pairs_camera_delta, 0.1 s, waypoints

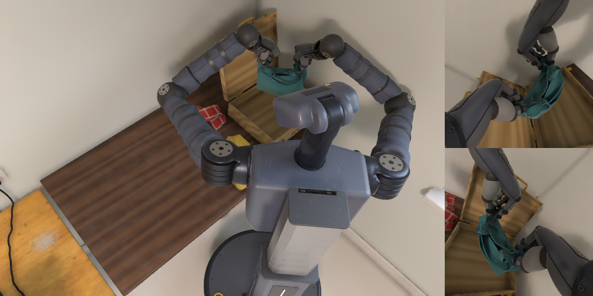R 278 -291 1402, -5 53 84, -35 -80 48, 0, tips 16 36 125, 22 52 126, 3 50 124, -12 47 121, -28 49 109. L 155 -310 1409, 0 54 84, -62 66 -42, 0, tips 17 -42 125, 23 -56 127, 3 -52 124, -13 -47 122, -28 -49 109. Base. Camera 1266, 4 -57 -82

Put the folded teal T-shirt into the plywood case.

R: position x=+0 y=-10 z=+7 rotation rx=+0.2 ry=-4.1 rz=-6.0 thumb thumb_x=+5 thumb_y=+40 thumb_z=-21 index index_x=-3 index_y=-26 index_z=-13 middle middle_x=+2 middle_y=-9 middle_z=-5 ring ring_x=+0 ring_y=+0 ring_z=+0 little little_x=+0 little_y=+0 little_z=+0 | L: position x=-1 y=+4 z=-2 rotation rx=+0.3 ry=-4.1 rz=-6.0 thumb thumb_x=+4 thumb_y=-39 thumb_z=-22 index index_x=-4 index_y=+26 index_z=-12 middle middle_x=+2 middle_y=+9 middle_z=-4 ring ring_x=+0 ring_y=+0 ring_z=+0 little little_x=+0 little_y=+0 little_z=+0 | base forward=+0 left=+0 turn_left=+0.0
